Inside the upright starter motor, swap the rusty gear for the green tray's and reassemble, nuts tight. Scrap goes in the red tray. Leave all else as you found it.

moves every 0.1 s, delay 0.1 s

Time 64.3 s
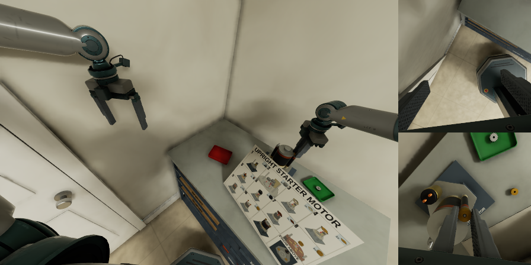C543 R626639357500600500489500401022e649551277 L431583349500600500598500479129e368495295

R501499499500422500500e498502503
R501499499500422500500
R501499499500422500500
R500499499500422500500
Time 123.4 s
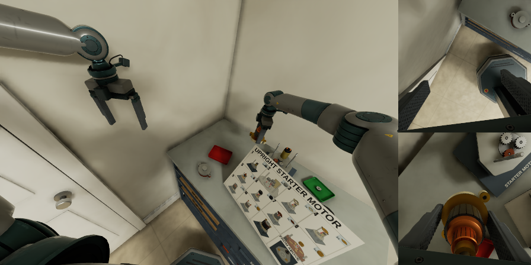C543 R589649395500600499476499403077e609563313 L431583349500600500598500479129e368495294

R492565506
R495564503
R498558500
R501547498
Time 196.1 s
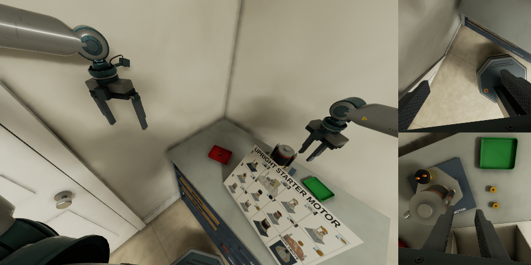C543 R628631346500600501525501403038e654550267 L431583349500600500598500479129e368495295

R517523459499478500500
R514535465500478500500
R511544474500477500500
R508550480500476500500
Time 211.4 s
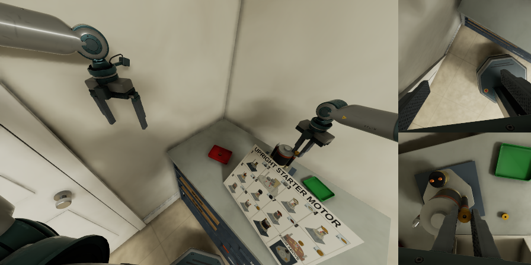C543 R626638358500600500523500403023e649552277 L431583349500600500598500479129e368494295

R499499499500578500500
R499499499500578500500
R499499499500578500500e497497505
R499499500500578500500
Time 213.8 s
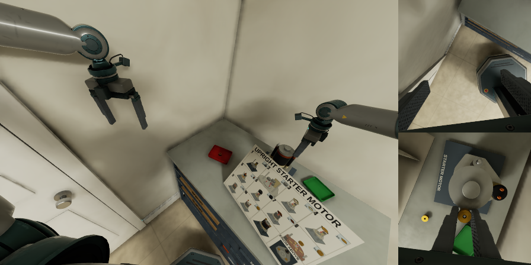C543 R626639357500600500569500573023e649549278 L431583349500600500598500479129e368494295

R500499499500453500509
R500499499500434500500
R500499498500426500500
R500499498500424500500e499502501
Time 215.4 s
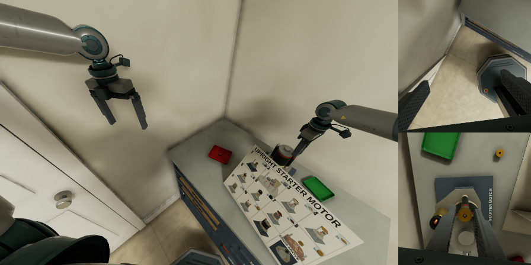C543 R626639357500600500419500442032e649552277 L431583349500600500598500479129e368494295

R499499499500422500500
R500499499500422500500e498501503
R500499498500422500500
R500499499500422500500
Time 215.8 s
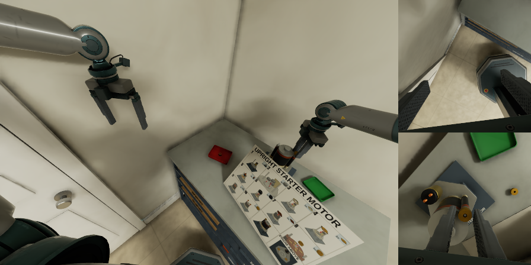C543 R626639357500600500488500401032e649553277 L431583349500600500598500479129e368494295

R500499499500422500500
R500499499500422500500
R500499499500422500500e499501502 Le502500502
R500499498500421500500
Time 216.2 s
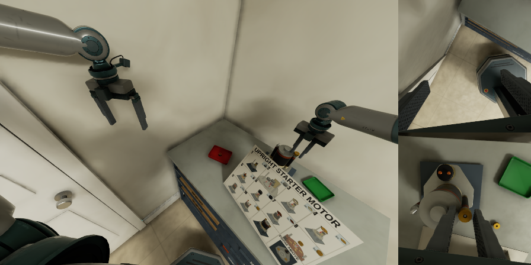C543 R626639358500600500566500425032e649554277 L431584349500600500598500479129e368494295

R500499498500425500500
R500499499500445500500
R499499499500471500468
R500499499500509500500
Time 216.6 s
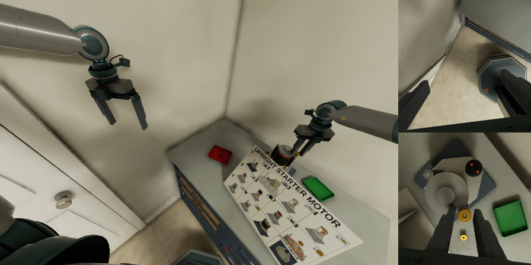C543 R626639357500600500599500488029e649554277 L431583349500600500598500479129e368494295

R499499499500541500500e498499504
R499499499500563500500
R499499499500573500500
R499499499500577500500
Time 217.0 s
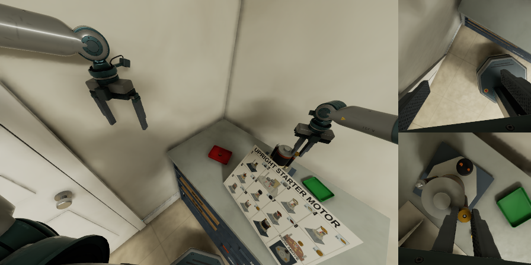C543 R626640357500600500587500451023e649554277 L431584349500600500598500479129e368494295

R499499499500578500500e498498503 Le502500502
R499499499500578500500
R499499499500578500500
R499499499500578500500
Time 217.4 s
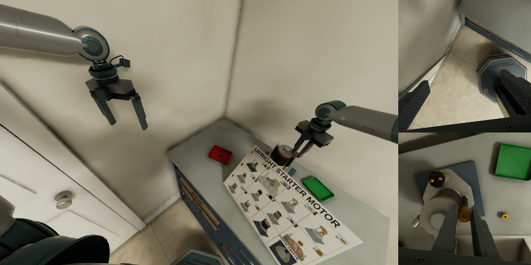C543 R626639357500600500523500403023e649554277 L431584349500600500598500479129e368494295

R499499499500578500500e497499504
R499499499500578500500
R499499499500578500500
R499499500500578500500e498498502
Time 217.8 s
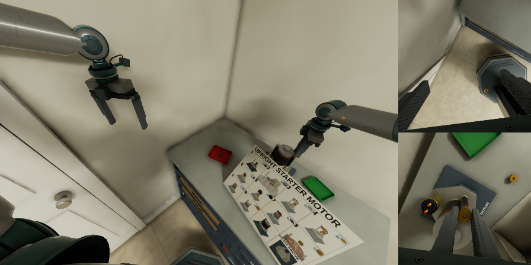C543 R626639357500600500444500417023e649553277 L431583349500600500598500479129e368494295

R499499500500578500500
R499499500500578500500
R499499500500578500500e498497502
R499499500500578500500
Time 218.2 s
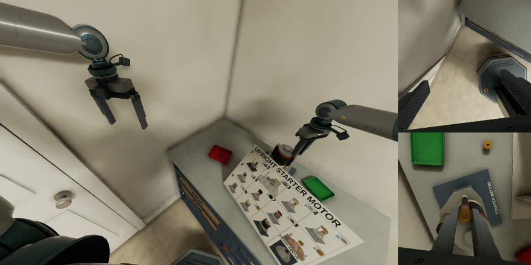C543 R626639357500600500401500486023e649552278 L431583350500600500598500479129e368494295

R499499500500578500500
R500499500500578500500
R500499500501579500500
R500499500501579500500e498496503
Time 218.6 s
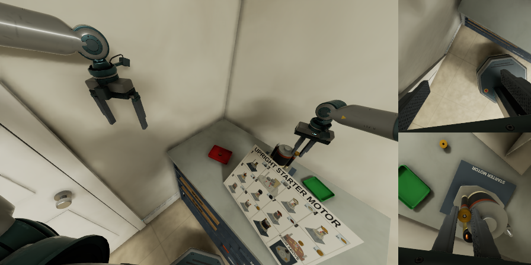C543 R626639357500600499423500564023e649551278 L431583350500600500598500479129e368494295

R500499500500579500500
R500499500500578500500
R500499500500578500500
R500499500500578499500
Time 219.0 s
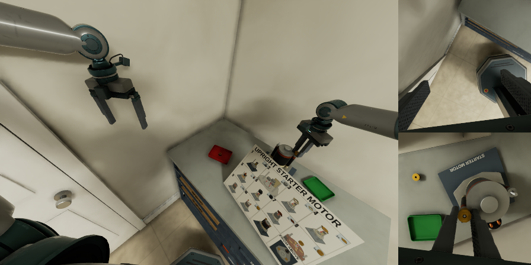C543 R626639357500600500496500600023e649550278 L431583350500600500598500479129e368494295

R500499499500574499500
R500499499500555500500
hold
R500499499500514500500
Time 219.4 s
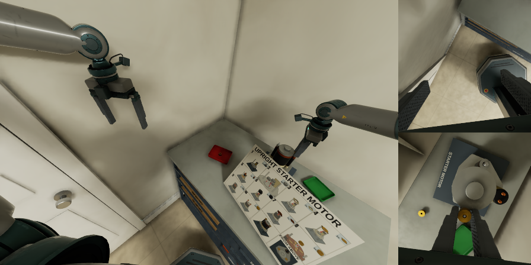C543 R626639357500600500563500578022e649550278 L431583349500600500598500479129e368494295

hold
hold
hold
R500499499500477500510e498500503
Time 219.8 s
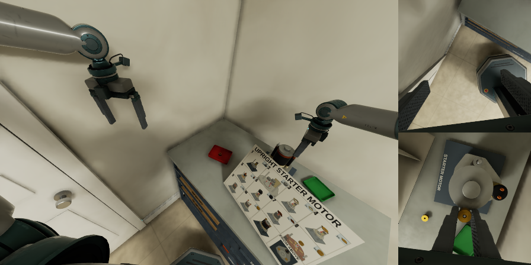C543 R626639357500600500569500573022e649550278 L431583349500600500598500479129e368494295

R500499499500454500500
R500499499500434500500
R499500499500426500500e498502503
R500499499500423500500
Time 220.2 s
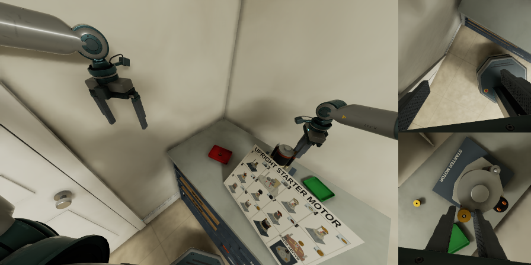C543 R626639357500600500529500596032e649550278 L431583349500600500598500479129e368494295

R500499499501422500500
R500499499501422500500
R500499498501422500500
R500499498500422500500e498501503
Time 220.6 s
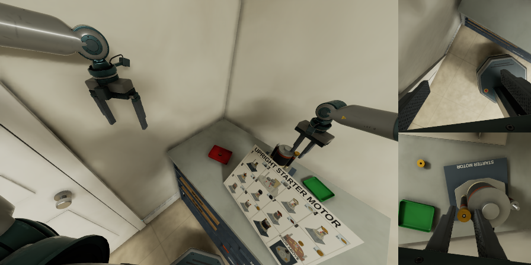C543 R626639358500600500449500586032e649551277 L431583349500600500598500479129e368494295

R500499499500422500500
R500499499500422500500
R499499499500422500500
R499499499500422500500
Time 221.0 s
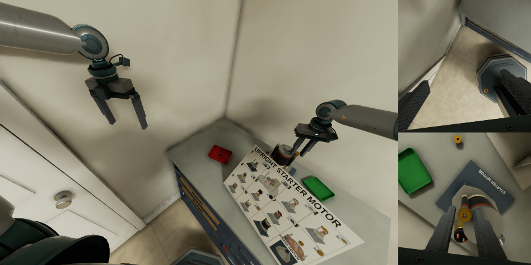C543 R626639358500600500402500521032e649551277 L431583349500600500598500479129e368494295

R500499498500422500500e499501501
R500499498500422500500
R500499499500422500500
R500499499500422500500
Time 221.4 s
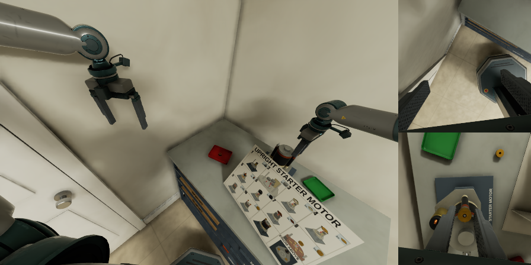C543 R626639357500600500419500441032e649552277 L431583349500600500598500479129e368494295

R500499499500422500500
R500499499500422500500e498502503
R500499499500422500500
R500499499500422500500
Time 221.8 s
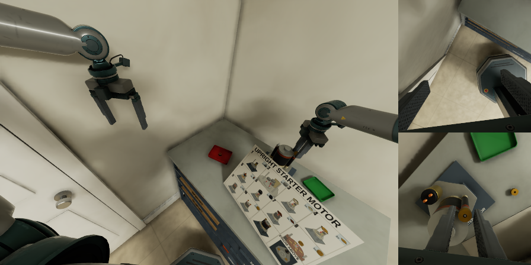C543 R626639357500600500489500401032e649553277 L431583349500600500598500479129e368494295

R500499499500422500500
R500499498500422500500
R500499498500422500500e498501502
R499499499500422500500
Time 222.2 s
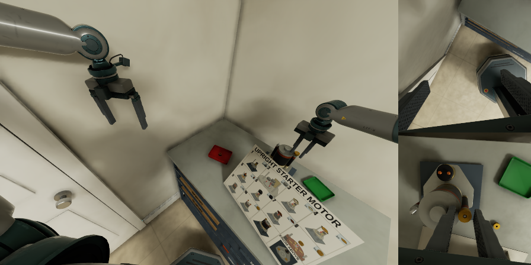C543 R626639357500600500566500425032e649554277 L431583349500600500598500479129e368494295

R499499499500426500500
R499499499500445500500
R500499499500471500467
R500499499500509500500
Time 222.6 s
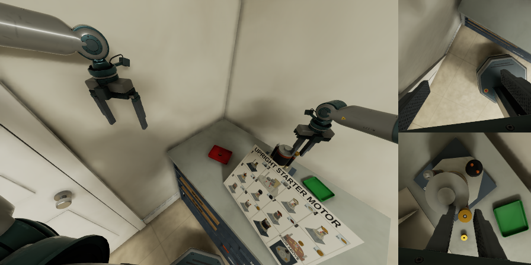C543 R626639357500600500599500488032e649554277 L431583349500600500598500479129e368494295

R500499499500541500500e498499504
R499499499500563500500
R499499499500573500500
R499499499500576500500e498498503 Le502499502
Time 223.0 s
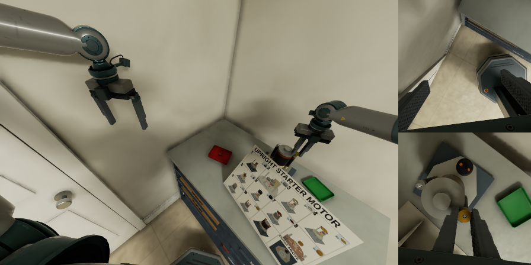C543 R626640358500600500587500451021e649554277 L431583349500600500598500479129e368494295

R499499499500577500500 Le501503503
R499499499500578500500
R499499499500578500500
R499499499500578500500
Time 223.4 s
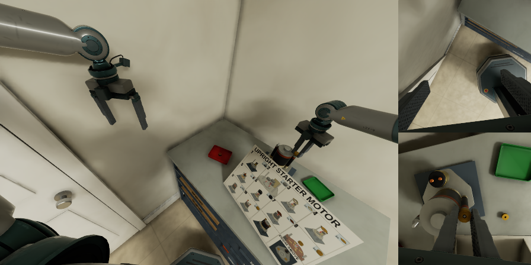C543 R626639358500600500524500403021e649553277 L431583349500600500598500479129e368494295

R499499499500578500500e497498504
R499499499500578500500
R499499499500578500500
R499499500500579500500
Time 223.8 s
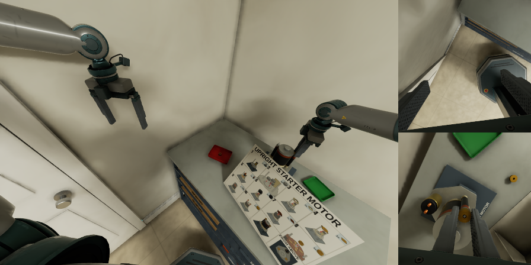C543 R626639357500600500444500417021e649552277 L431582349500600500598500479129e368494295

R499499500500579500500
R499499500500578500500e497497505
R499499500500578500500
R499499500500578500500
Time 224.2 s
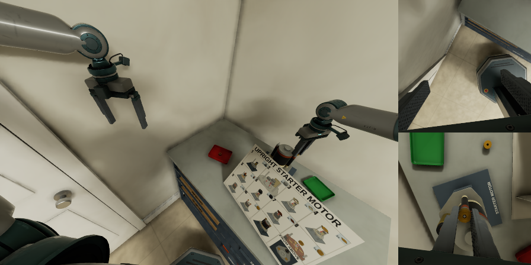C543 R626639357500600500401500486021e649552277 L431583350500600500598500479129e368495295

R499499500500578500500
R500499500500578500500
R500499500500578500500e498497503 Le502500501
R500499500500578500500
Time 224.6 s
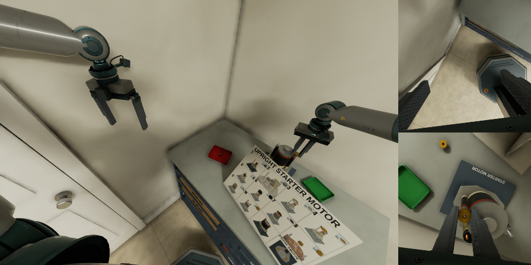C543 R626640357500600499423500564021e649552278 L431584350500600500598500479129e368495295

R500499500500579500500
R500499500500579499500
R500499500500578499500
R500499500500578499500e497497504
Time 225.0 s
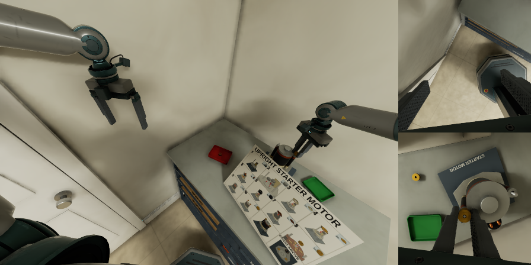C543 R626639357500600500496500600021e649551278 L431583350500600500598500479129e368494295

R500499499500574500500
R500499499500555500500
R500499499500533500500
hold
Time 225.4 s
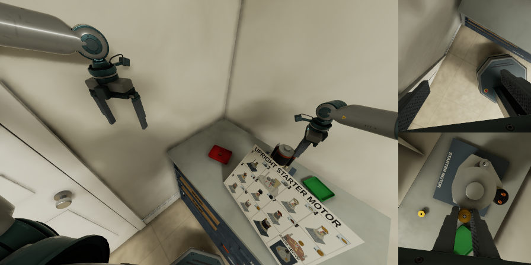C543 R626639357500600500563500578021e649550278 L431583349500600500598500479129e368494295

hold
hold
hold
R500499499500477500511
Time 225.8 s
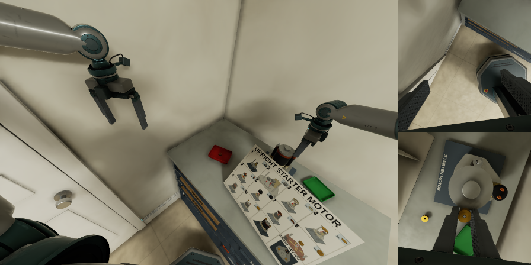C543 R626639357500600500569500572021e649550278 L431583349500600500598500479129e368494295

R500499499500453500500
R500499499500434500500e498501503
R500499499500426500500
R500499499500423500500
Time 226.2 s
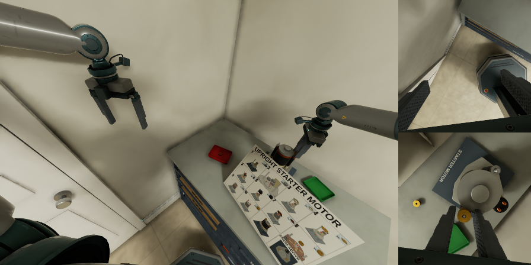C543 R626639357500600500530500596032e649550277 L431583349500600500598500479129e368494295

R499499499500422500500
R499499498500422500500
R500499498501422500500e499501502
R500499499501422500500
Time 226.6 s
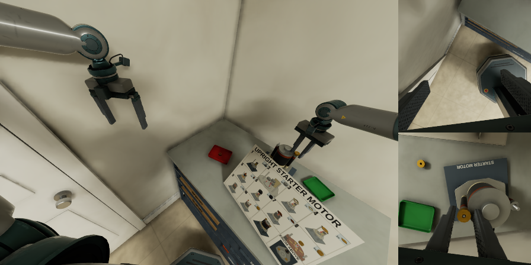C543 R626639357500600499450500586032e649551278 L431583349500600500598500479129e368494295

R500499499501422500500
R500499499500422500500
R500499499500422500500
R500499499500422500500
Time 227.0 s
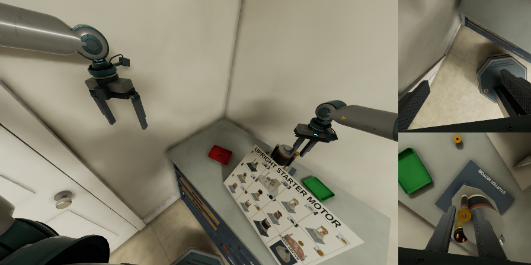C543 R626639357500600500402500521032e649551277 L431583349500600500598500479129e368494295

R500500499500422500500e498502503
R500499498500422500500
R500499499500422500500
R499499499500422500500
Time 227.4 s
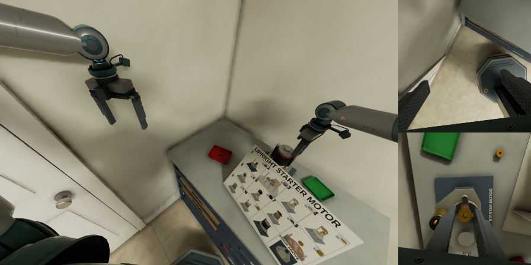C543 R626640357500600500419500442032e649553277 L431583349500600500598500479129e368494295

R500499499500422500500
R500499499500422500500e498500502
R500499498500422500500
R500499498500422500500
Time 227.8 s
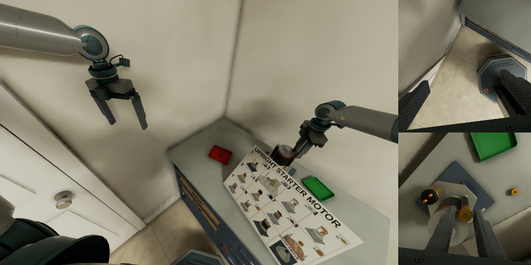C543 R626640358500600500489500401032e649553277 L431583349500600500598500479129e368494295

R500499498500422500500
R500499499500422500500
R500499499500422500500
R500499499500422500500e499502503
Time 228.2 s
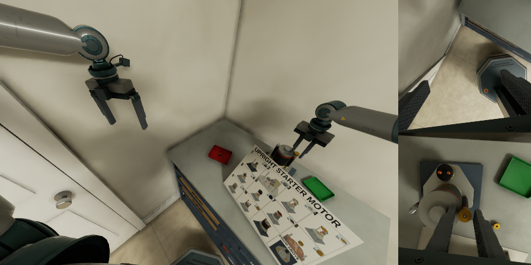C543 R626640357500600500566500425032e649554277 L431583349500600500598500479129e368494295

R500499499500425500500
R500499499500445500500
R499499499500471500468
R499499499500509500500
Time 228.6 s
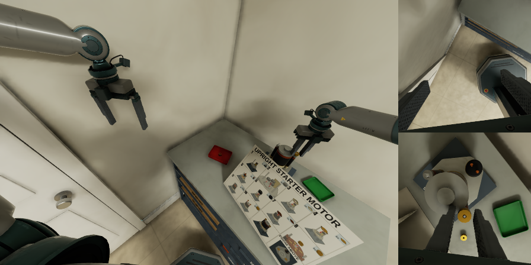C543 R626640357500600500599500488030e649554277 L431583349500600500598500479129e368494295

R499499499500541500500
R499499499500563500500e498498504
R499499499500573500500
R499499499500576500500
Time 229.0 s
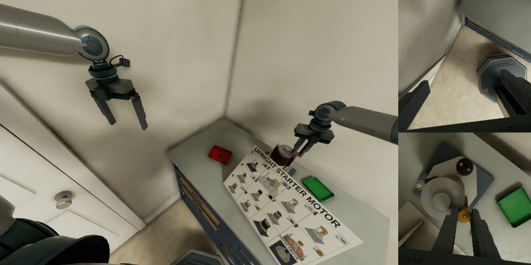C543 R626640358500600500587500451022e649555277 L431584349500600500598500479129e368494295

R499499499500578500500
R499499499500578500500e498498503 Le502500502
R499499499500578500500
R499499499500578500500
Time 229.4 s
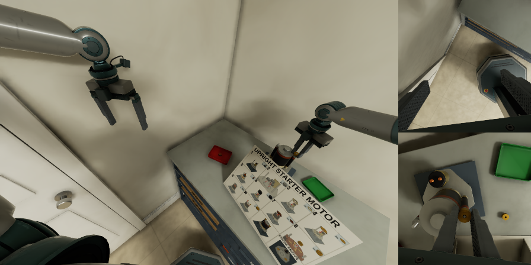C543 R626640358500600500523500403022e649554277 L431584349500600500598500479129e368494295

R499499499500578500500
R499499499500578500500e497499504
R499499499500578500500
R499499500500578500500
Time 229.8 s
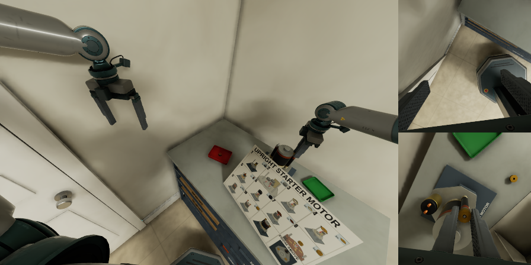C543 R626640357500600500444500417022e649553277 L431583349500600500598500479129e368494295

R499499500500578500500
R499499500500578500500e498498502
R499499500501578500500
R499499500501579500500
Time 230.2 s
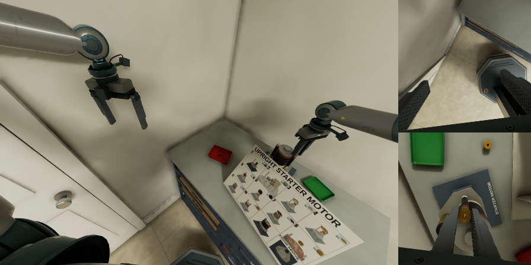C543 R626640357500600499401500486022e649553278 L431583350500600500598500479129e368494295

R499499500501579500500
R500499500500578500500e498497503 Le503500503
R500499500500578500500
R500499500500578500500
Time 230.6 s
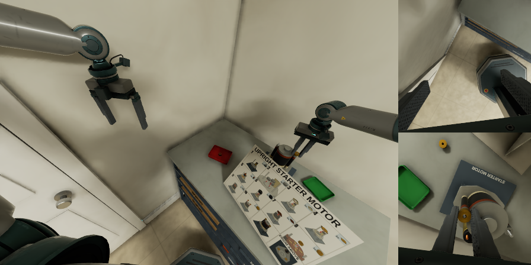C543 R626640357500600500423500564022e649552277 L431583349500600500598500479129e368494295

R500499500500578499500
R500499500500578499500
R500499500500578499500e497496504
R500499500500578500500
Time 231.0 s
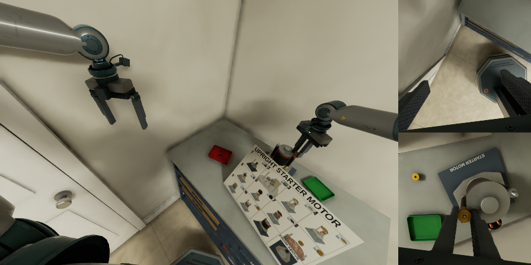C543 R626639357500600500496500600022e649551278 L431583350500600500598500479129e368494295

R500499499500575500500
R500499499500555500500
R500499499500533500500
hold
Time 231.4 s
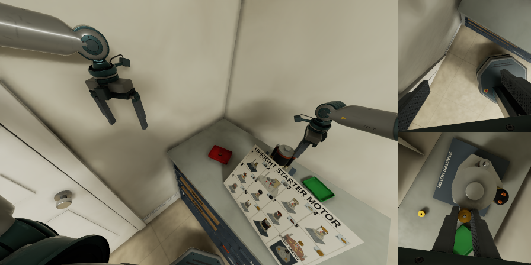C543 R626640357500600500563500578022e649550278 L431583349500600500598500479129e368494295

hold
hold
hold
R500499499500477500510
